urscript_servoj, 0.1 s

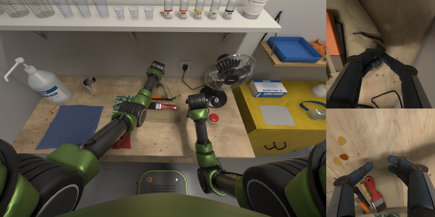R joints -10 1 120 -16 -84 -159, 506 -175 978, 1 0 -100, -97 25 -1, 29, tips 0 -24 146, 12 22 147, -12 23 146. L joints -17 47 45 -15 -51 -158, 784 33 955, 6 0 -100, 100 0 6, 0, tips 0 7 146, 12 -3 147, -12 -4 147. Torso joints 686. Base. Head 0 58. Camera 104 -1 1677, 53 0 -85, 0 -100 0
servoj([-0.1778, 0.0260, 2.0988, -0.2727, -1.4680, -2.7759]) # right
rq_move(196) # right
set_thumb([0.000, -0.024, 0.146]) # right
set_index([0.012, 0.022, 0.147]) # right
set_middle([-0.012, 0.023, 0.146]) # right
servoj([-0.2946, 0.8230, 0.7838, -0.2565, -0.8829, -2.7632]) # left
rq_move(255) # left
set_thumb([0.000, 0.007, 0.146]) # left
set_index([0.012, -0.003, 0.147]) # left
set_middle([-0.012, -0.004, 0.147]) # left
set_torso([0.686])
set_base([0.000, 0.000, 0.0000])
set_head([0.0008, 1.0127])

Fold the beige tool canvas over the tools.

rq_move(195) # right
set_index([0.012, 0.023, 0.146]) # right
servoj([-0.2909, 0.8514, 0.6833, -0.2754, -0.7922, -2.7331]) # left
set_thumb([0.000, -0.025, 0.124]) # left
set_index([0.012, 0.023, 0.131]) # left
set_middle([-0.012, 0.021, 0.132]) # left
set_base([0.000, 0.000, -0.0003])
